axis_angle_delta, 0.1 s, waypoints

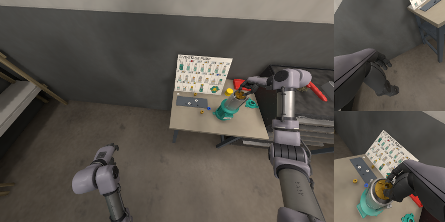R 583 -524 1042, -4 16 -99, 98 19 -1, 5, tips 15 32 124, 22 60 125, 5 45 63, -12 43 56, -28 41 51. L 346 262 915, -1 6 -100, -100 2 1, 59, tips 15 -10 125, 24 -84 126, 5 -84 125, -14 -85 122, -36 -84 109. Base. Camera 225 -9 1574, 48 -7 -87, -14 -99 0

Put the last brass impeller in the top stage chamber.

right position: 0.0 0.0 -0.6; rotation: 0.09 -0.20 0.98 0.2; gripper: 0.0; thumb: 0.4 2.0 -0.7; index: -0.1 -1.9 -0.8; middle: 0.0 0.0 0.0; ring: 0.0 -0.1 0.0; little: 0.0 0.0 0.0
left position: 0.1 0.0 0.0; rotation: 0.57 -0.81 -0.12 0.9; gripper: 6.0; thumb: 0.0 0.0 0.0; index: 0.0 0.0 0.0; middle: 0.0 0.0 0.0; ring: 0.0 0.0 0.0; little: 0.0 0.0 0.0
base: 0.0 0.0 0.0
